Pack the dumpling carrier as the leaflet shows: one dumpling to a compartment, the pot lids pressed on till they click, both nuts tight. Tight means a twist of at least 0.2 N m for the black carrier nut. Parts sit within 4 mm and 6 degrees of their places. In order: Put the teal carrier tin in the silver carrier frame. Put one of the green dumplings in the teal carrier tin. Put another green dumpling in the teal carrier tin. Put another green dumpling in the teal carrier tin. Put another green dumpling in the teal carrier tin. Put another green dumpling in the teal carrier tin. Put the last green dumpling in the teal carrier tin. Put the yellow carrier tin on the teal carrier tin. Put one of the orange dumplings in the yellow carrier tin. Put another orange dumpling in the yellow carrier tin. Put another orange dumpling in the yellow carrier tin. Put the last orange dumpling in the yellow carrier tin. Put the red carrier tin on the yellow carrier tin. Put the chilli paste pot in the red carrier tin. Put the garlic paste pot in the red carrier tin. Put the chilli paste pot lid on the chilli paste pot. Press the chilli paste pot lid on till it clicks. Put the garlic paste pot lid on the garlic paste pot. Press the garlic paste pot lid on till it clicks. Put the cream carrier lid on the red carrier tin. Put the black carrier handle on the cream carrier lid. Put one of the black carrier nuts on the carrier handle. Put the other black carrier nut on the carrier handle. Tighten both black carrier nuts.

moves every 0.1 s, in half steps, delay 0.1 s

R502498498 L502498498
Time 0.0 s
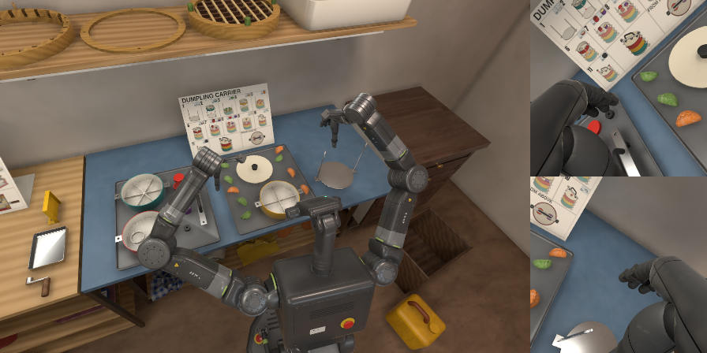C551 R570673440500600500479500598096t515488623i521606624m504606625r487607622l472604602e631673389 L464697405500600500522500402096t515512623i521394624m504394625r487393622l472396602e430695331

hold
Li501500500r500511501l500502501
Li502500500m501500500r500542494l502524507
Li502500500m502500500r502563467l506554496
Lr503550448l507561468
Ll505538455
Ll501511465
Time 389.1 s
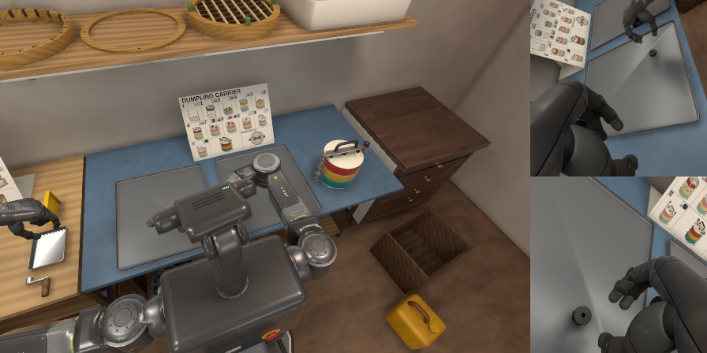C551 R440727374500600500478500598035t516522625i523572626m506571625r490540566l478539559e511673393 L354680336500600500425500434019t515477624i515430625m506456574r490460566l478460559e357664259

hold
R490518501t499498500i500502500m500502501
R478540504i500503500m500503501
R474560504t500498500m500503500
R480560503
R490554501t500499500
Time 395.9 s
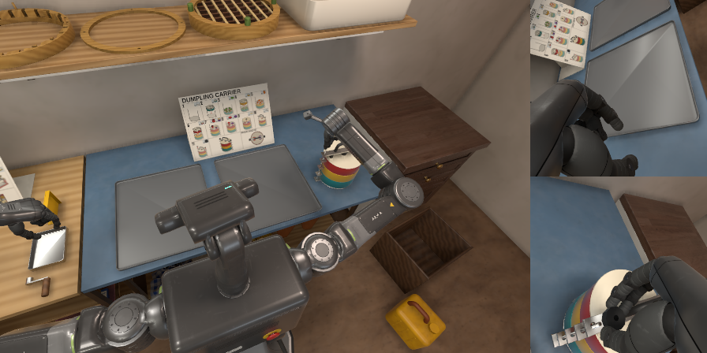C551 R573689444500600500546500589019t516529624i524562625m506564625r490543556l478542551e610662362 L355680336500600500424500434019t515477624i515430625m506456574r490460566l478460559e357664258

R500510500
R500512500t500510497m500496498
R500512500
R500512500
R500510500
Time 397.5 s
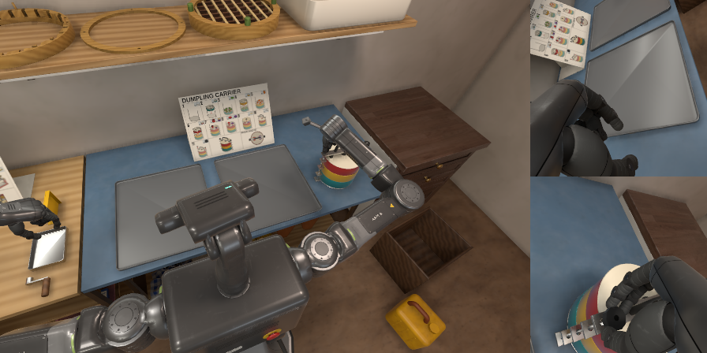C551 R573695444500600500546500589019t515529624i524562625m506564624r490543556l478542551e611663361 L355680336500600500424500434019t515477624i515430625m506456574r490460566l478460559e357664258

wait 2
R500500500
R498500500
R498502500
hold
R500502498
hold
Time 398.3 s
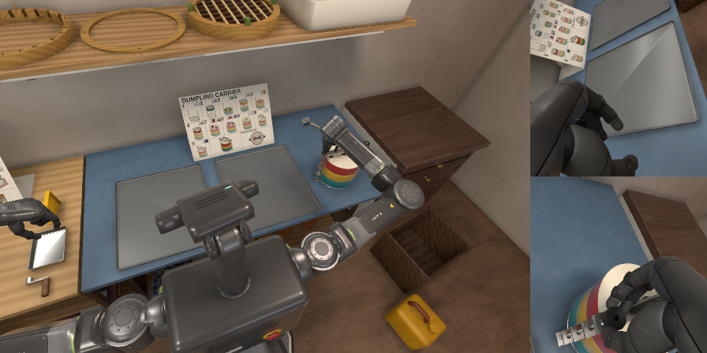C551 R573696443500600500546500589019t515529624i524562625m506564624r490543556l478542551e610663361 L355680336500600500424500434019t515477624i515430625m506456574r490460566l478460559e357664258

hold
R502500500
hold
R500500502
hold
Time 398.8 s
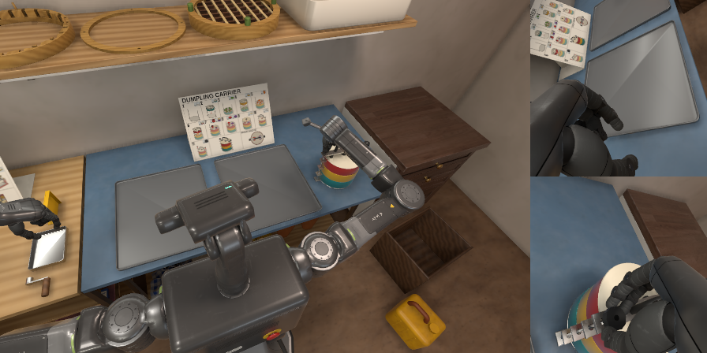C551 R573696443500600500546500589019t515529624i524562625m506564624r490543556l478542551e611663360 L355680336500600500424500434019t515477624i515430625m506456574r490460566l478460559e357664258

R498498502
R498500500
R498500498
hold
R500500498
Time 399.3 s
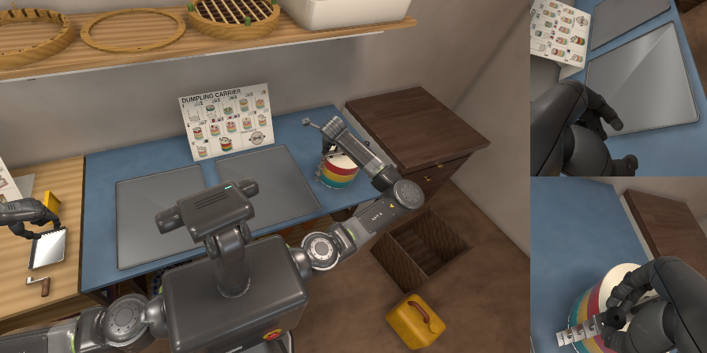C551 R573696444500600500546500589019t515529624i524562625m506564624r490543556l478542551e611663361 L355680336500600500424500434019t515477624i515430625m506456574r490460566l478460559e357664258

R502502498
hold
R502500502
R500500504
R498500504
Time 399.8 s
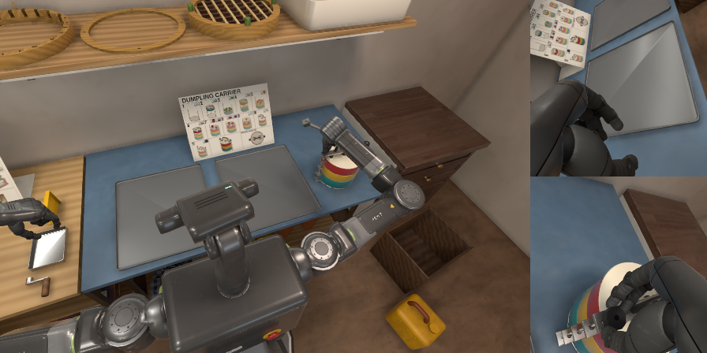C551 R573696443500600500546500589019t515529624i524562625m506564624r490543556l478542551e611663360 L355680336500600500424500434019t515477624i515430625m506456574r490460566l478460559e357664258

hold
hold
hold
R500502500
R500504500
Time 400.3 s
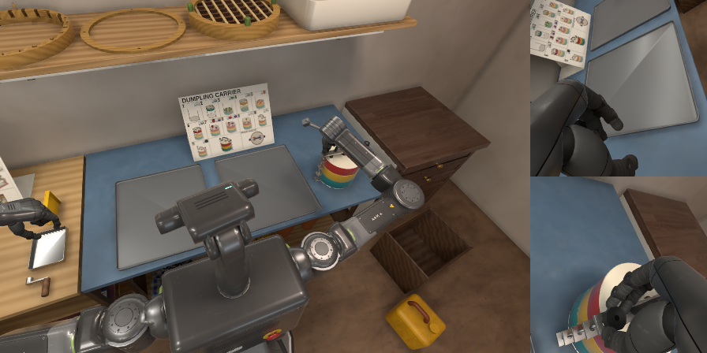C551 R573697444500600500546500589019t515529624i524562625m506564624r490543556l478542551e610663361 L355680336500600500424500434019t515477624i515430625m506456574r490460566l478460559e357664258

R500506500
R500508500
R500508500
R500506500
hold
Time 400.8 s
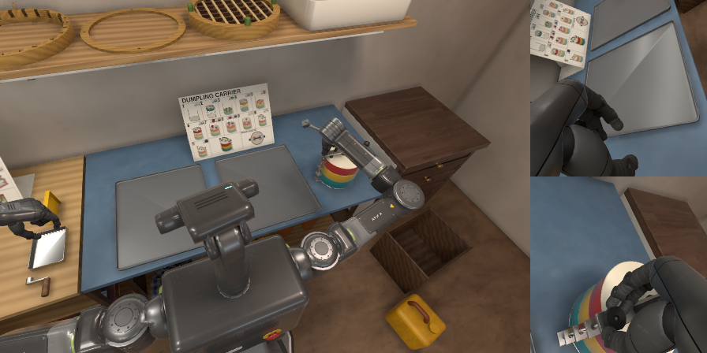C551 R573698444500600500546500589019t515529624i524562625m506564624r490543556l478542551e611664360 L355680336500600500424500434019t515477624i515430625m506456574r490460566l478460559e357664258

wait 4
R498498502
R496498502
hold
R500498500
R498498500
hold
R498498502
hold
hold
Rt501506499i499497499m500498499
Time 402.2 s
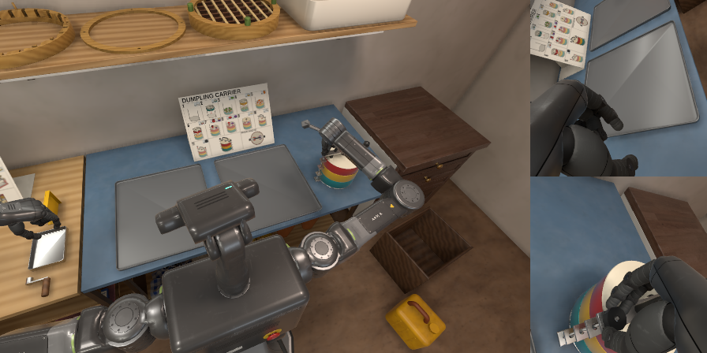C551 R573699444500600500546500589020t514528624i524562625m506565625r490543556l478542551e611664361 L355680336500600500424500434019t515477624i515430625m506456574r490460566l478460559e357664258

Rt500501500i500499500m500499500
Rt500499500i500501500m500501500
Rt500499500i500502500m500502500
R498500500t501498500i500503500m500502500
Rt501498500i500503500m500503500
R500500500t500495500i500507500m500505500r500498502l500499502
Rt500496500m500504500r500499504
Ri500505500r500498507l501498505
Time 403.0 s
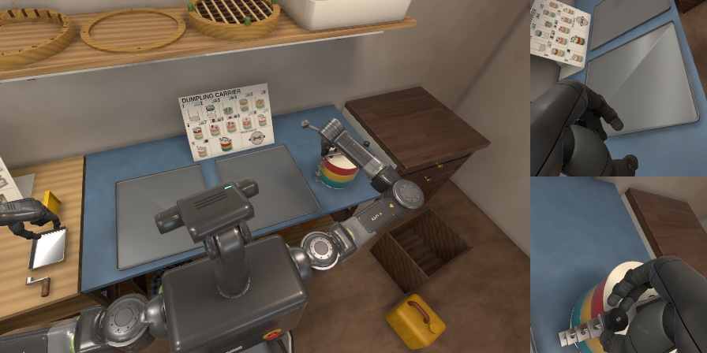C551 R573699444500600500546500589030t514524624i524568625m506570625r490542557l478542552e611664361 L355680336500600500425500434019t515477624i515430625m506456574r490460566l478460559e357664258

Rl501497504
Rr500500504l501499505
Rr500500502l501499504
Rr500500502l500500502
Rl500500501
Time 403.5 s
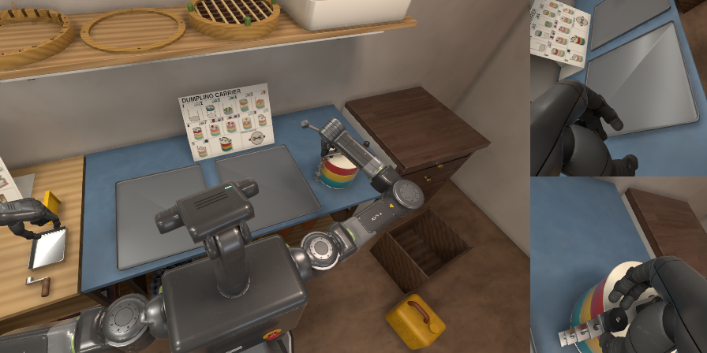C551 R573699444500600500546500589034t514522624i524571625m506571625r490541564l479539559e611664361 L355680336500600500424500434019t515477624i515430625m506456574r490460566l478460559e357664258

Rr500499501l500500501
Rr500499501
hold
hold
R502500500
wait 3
R500480500
R498458498500498500500
R484436493500486500500
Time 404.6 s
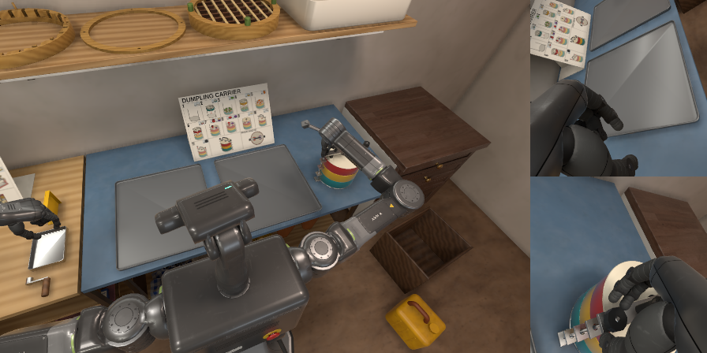C551 R573698444500600500546500589034t515522624i524571625m506571625r490540566l479539560e611664361 L355680336500600500424500434019t515477624i515430625m506456574r490460566l478460559e357664258

R469430486498470500500
R444440476500446500500
R426462465500428500500
R415476460500416500500
R413478458500412502500
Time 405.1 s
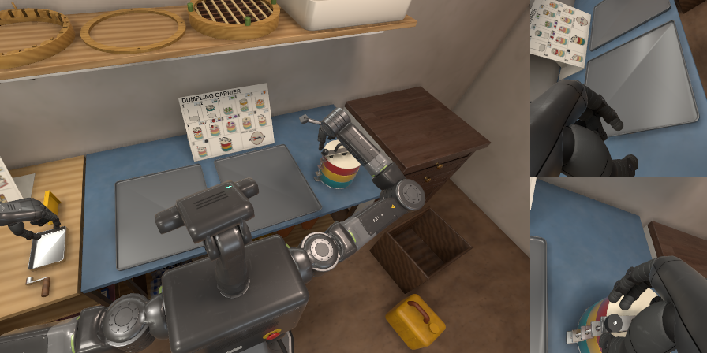C551 R563684439501600500515500599034t515522624i524571625m506571625r490540566l479539560e611662360 L355680336500600500424500434019t515477624i515430625m506456574r490460566l478460559e357664258

R411478459500412502500
R411478459500412502500
R411478461500412500500
R411478459500410500500e478486530 Le500502500
R411480459498412502500
